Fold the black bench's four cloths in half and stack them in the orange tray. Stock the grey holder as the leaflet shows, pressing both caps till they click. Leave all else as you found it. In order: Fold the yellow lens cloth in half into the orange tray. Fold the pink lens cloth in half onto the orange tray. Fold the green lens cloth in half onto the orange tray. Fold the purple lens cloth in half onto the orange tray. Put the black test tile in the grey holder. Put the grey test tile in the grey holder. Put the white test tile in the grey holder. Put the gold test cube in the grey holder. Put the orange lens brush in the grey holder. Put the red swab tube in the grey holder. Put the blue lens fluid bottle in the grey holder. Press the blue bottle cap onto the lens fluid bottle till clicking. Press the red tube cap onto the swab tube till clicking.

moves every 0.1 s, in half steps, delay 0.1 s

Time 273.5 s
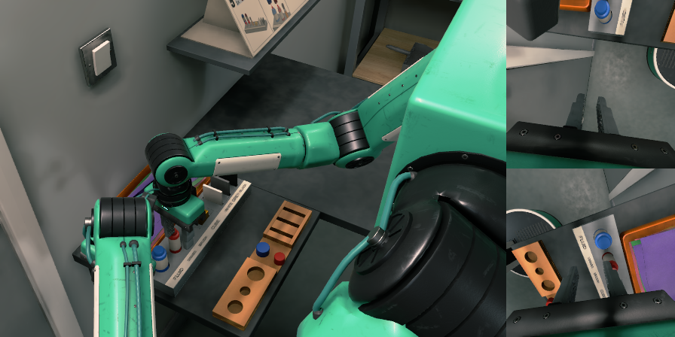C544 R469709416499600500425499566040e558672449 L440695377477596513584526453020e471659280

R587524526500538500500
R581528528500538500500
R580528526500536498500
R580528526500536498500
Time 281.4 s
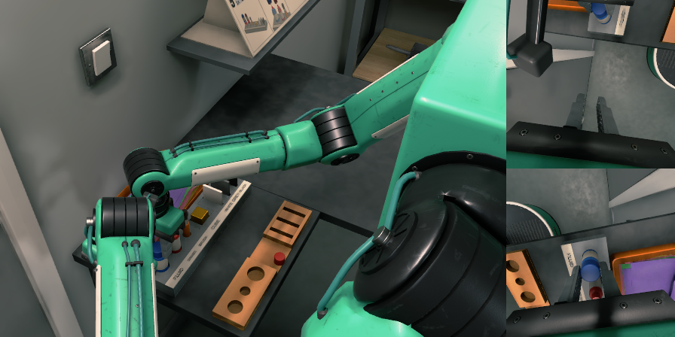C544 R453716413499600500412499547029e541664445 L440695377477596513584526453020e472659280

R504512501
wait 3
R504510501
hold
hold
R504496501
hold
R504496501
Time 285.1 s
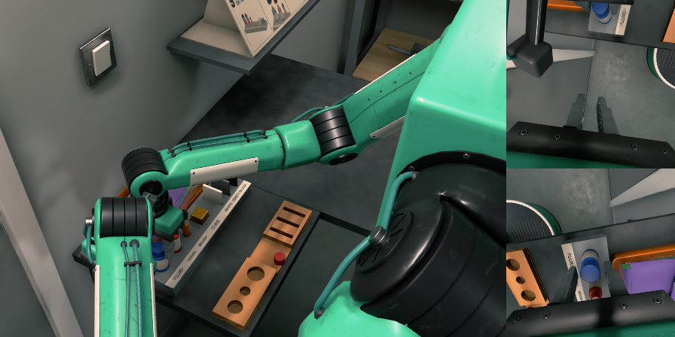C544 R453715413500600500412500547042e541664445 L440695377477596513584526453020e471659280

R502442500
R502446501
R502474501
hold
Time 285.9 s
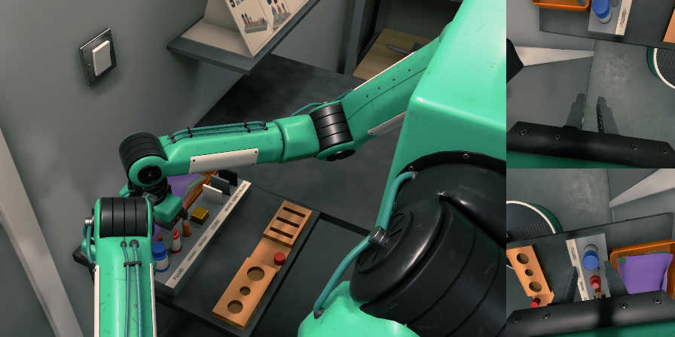C544 R458707413500600500412500548042e547667449 L439695377477596513584526453020e471659280

R611506508500506498500
R610520512500506498500
R605532518500506498500
R604540522500508498500
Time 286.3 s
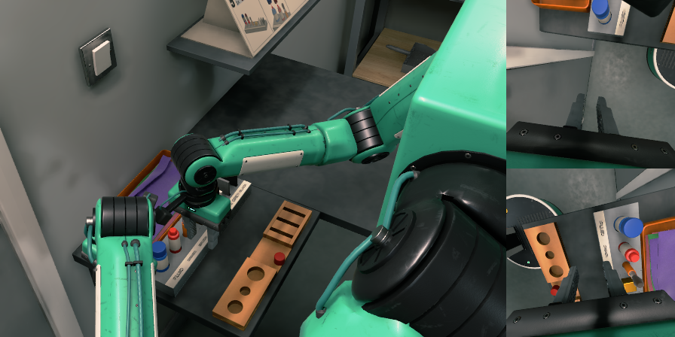C544 R477709414500600500414500551039e561672454 L440695377477596513584526453020e472659280

R605540524500508500497
R607538523500508500500
R602536520502508500500
R578534514502508500500
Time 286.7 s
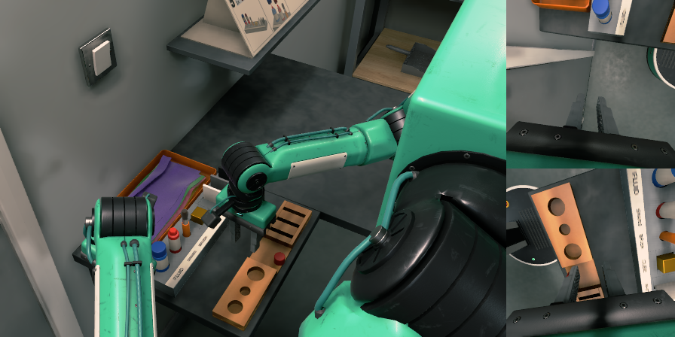C544 R502718420500600500417500556036e588674461 L440695377477596513584526453020e471659280

R553534508500506498500
R538532505500506498500
R536530506500506500500
R523516503500504500500
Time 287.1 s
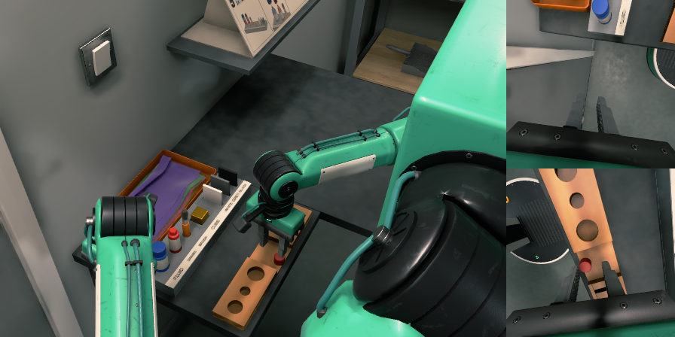C544 R512725422501600500420500560036e596674462 L440695377477596513584526453020e471659280

R510504500
hold
hold
hold
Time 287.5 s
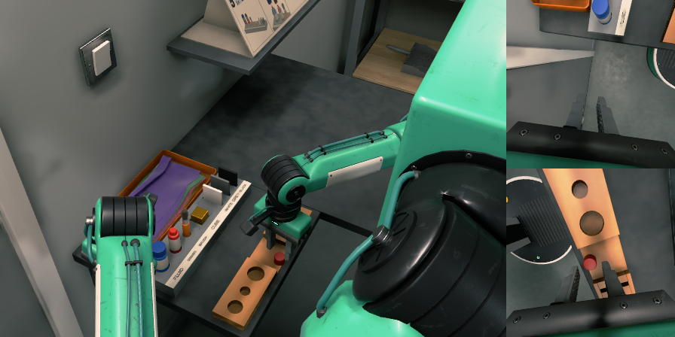C544 R515727422501600500421500561036e599674462 L440695377477596513584526453020e471659280

R504516499500500500497
R504532499500500500497
R504536499
R502526500
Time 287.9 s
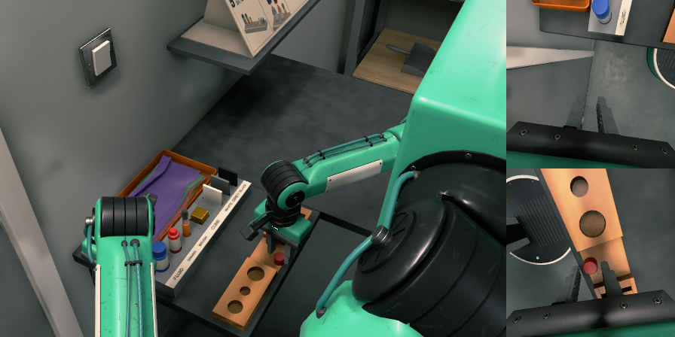C544 R515732422501600500421501561033e599675461 L440695377477596513584526453020e471659280

R502514500
hold
hold
R502498500500500502484
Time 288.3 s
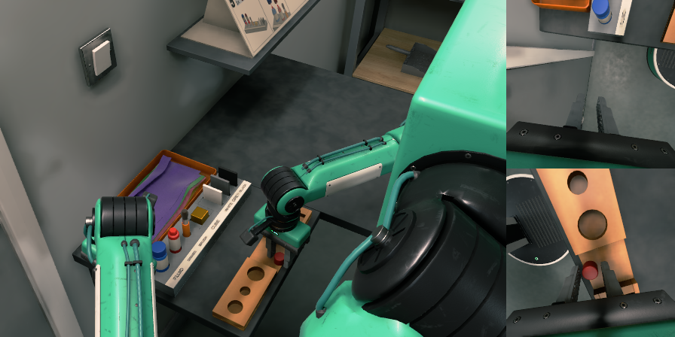C544 R515734422501600500421501561033e599675461 L440695377477596513584526453020e471659280

hold
hold
hold
R502498500500500500490
R502498500500500500490
R502498500500500500490
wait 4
R498468500
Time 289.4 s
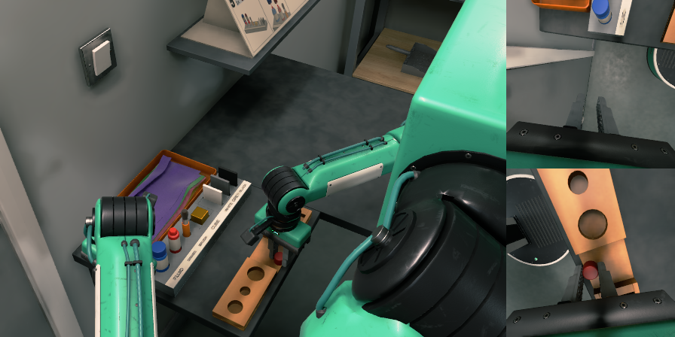C544 R515734422500600500421500561023e600675461 L440695377477596513584526453020e471659280

R493436498
R474426494
R452434489500496500500
R441436488
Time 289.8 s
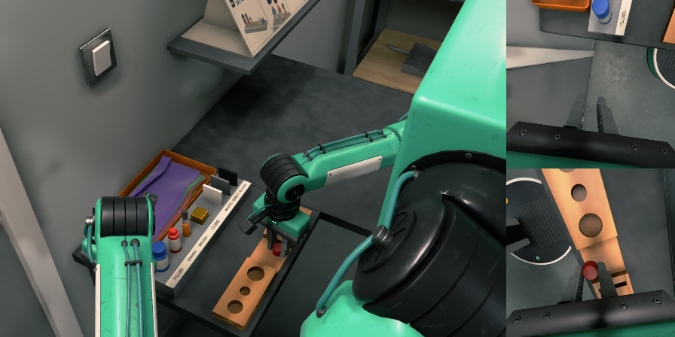C544 R511723421500600500421500561023e593674461 L440695377477596513584526453020e471659280

R437440488500494498500
R426454491500494500500
R415470496500492500500
R409476498500490500500e410490479
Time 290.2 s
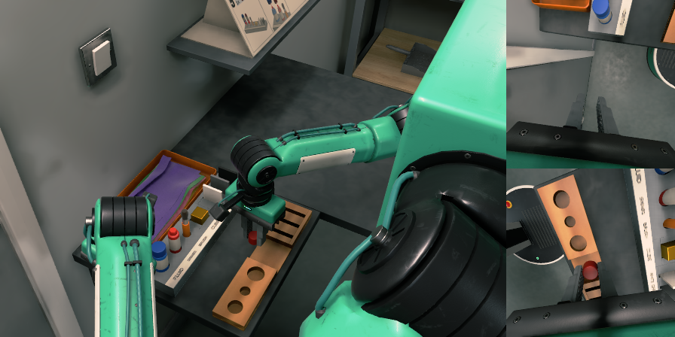C544 R496712419500600500418500558023e576674459 L440695377477596513584526453020e471659280

R407476498500490500500
R406476496500492502500
R409478499500492502500
R420488509500492502500
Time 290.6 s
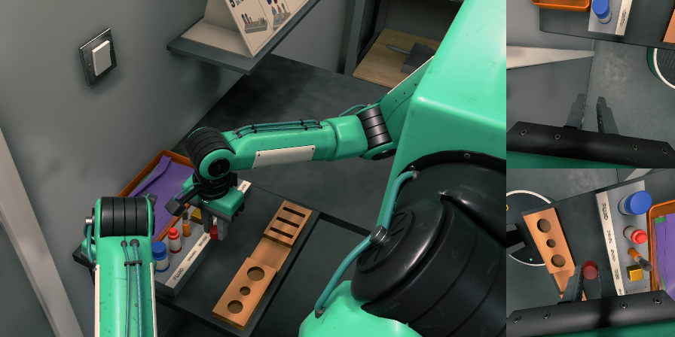C544 R476707419501600500414501552023e558670455 L440695377477596513584526453020e471659280

R433500520500494502500
R441506527499496502500
R446504525499496502500
R467502518
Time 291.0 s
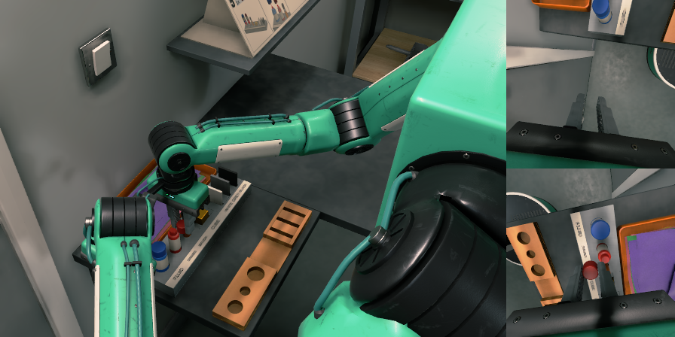C544 R463708422501600500412501548023e550666454 L440695377477596513584526453020e471659280

hold
R502498500
hold
hold
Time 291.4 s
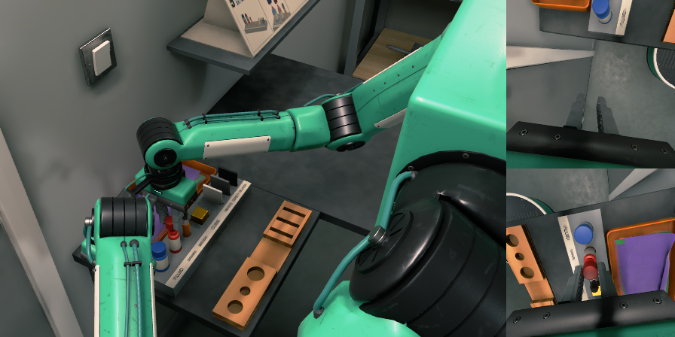C544 R458708424500600500412500547023e546664454 L440695377477596513584526453020e472659280

hold
R502502501
R504506501
R506508501
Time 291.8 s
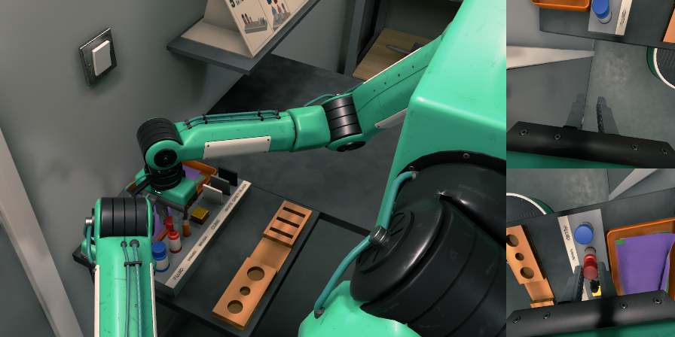C544 R459709424500600500412500547023e547664454 L440695377477596513584526453020e472659280

R504510501
R502510501
R502510501
R502510500
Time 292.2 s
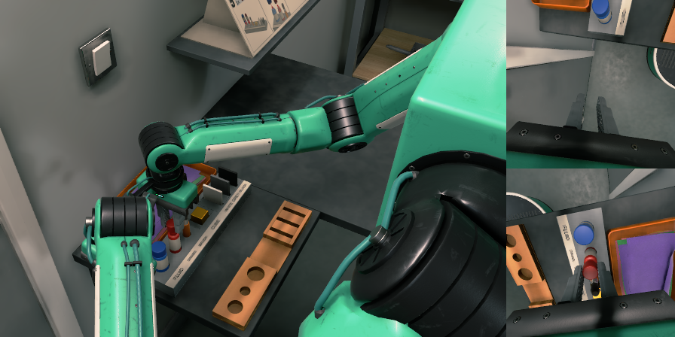C544 R459711425500600500412500547023e547665454 L440695377477596513584526453020e471659280

R502510500
R502508500
R502508501
R502510501
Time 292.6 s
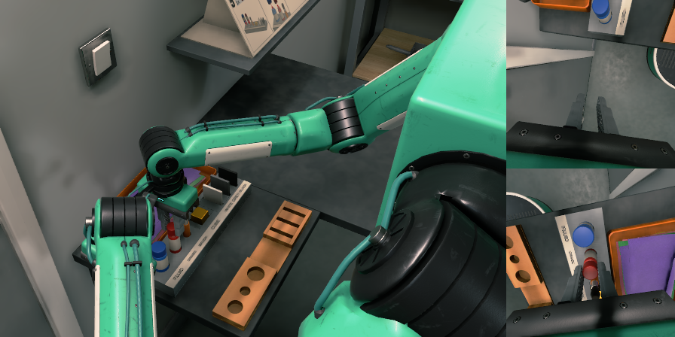C544 R459713424500600500412500547023e547665454 L440695377477596513584526453020e472659280

R502512501
R502498501
R504498501
hold
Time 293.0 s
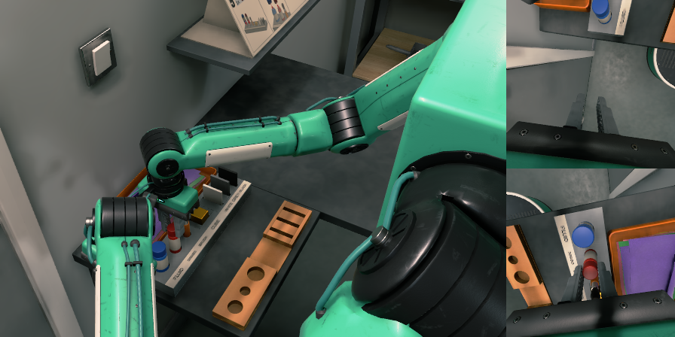C544 R459714425500600500412500547023e548665454 L440695377477596513584526453020e472659280

hold
hold
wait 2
R502502500
R502508500
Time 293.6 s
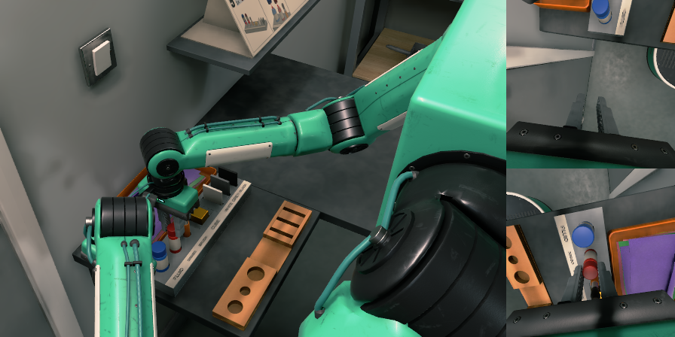C544 R459714425500600500412500547023e548665453 L440695377477596513584526453020e472659280

R504512499
R504514499
hold
hold
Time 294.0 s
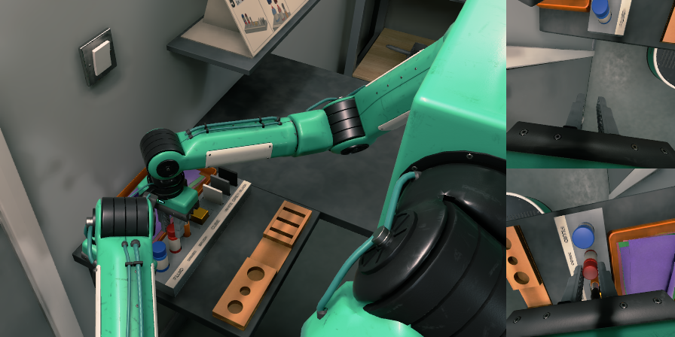C544 R459714424500600500412500547023e548665453 L440695377477596513584526453020e472659280

R505512503
hold
hold
R504512501
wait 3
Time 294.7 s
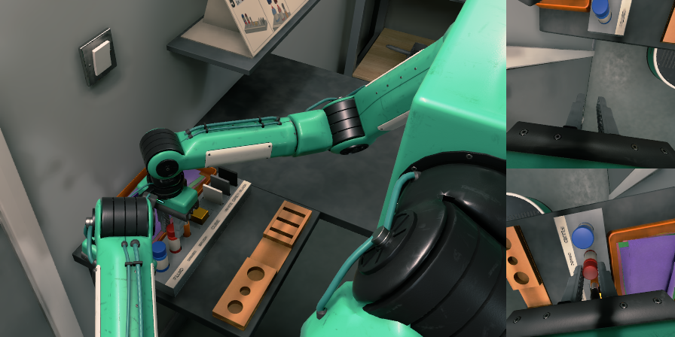C544 R459714424500600500412500547023e547665453 L440695377477596513584526453020e471659280

R502494501
R504490501
R504490501
hold
hold
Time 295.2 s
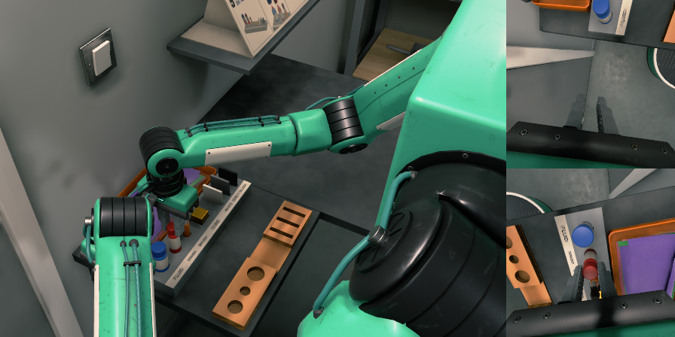C544 R459713425500600500412500547023e548665454 L440695377477596513584526453020e471659280

hold
hold
hold
R500502500
R500506500500498500500
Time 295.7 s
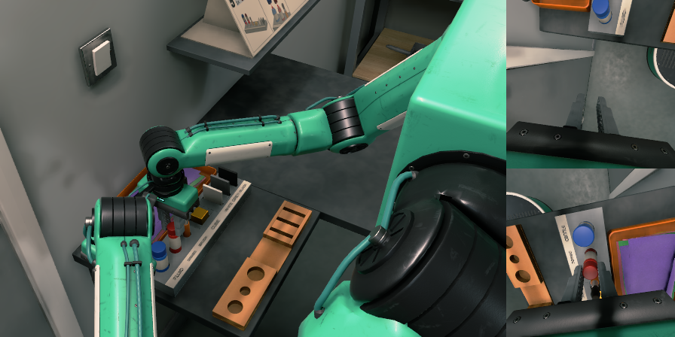C544 R459713424500600500412500547023e548665454 L440695377477596513584526453020e471659280

R502506500
hold
hold
R502500500500500500507
